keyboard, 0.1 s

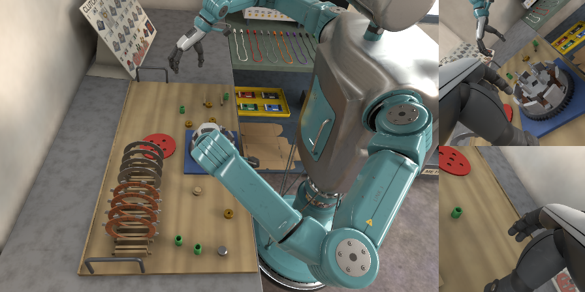R -65 581 945, 0 100 0, -89 0 -46, 79, tips 15 0 124, 24 94 125, 6 94 125. L 18 573 528, -3 97 25, 15 25 -96, 49, tips 15 -2 125, 15 -89 125, 6 -43 74. Base. Camera 1552, 6 72 69, 100 -8 0

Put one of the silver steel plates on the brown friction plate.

L> a4 r2 s2 i1 q4 x13 thumb 0 -4 0 index 0 5 0
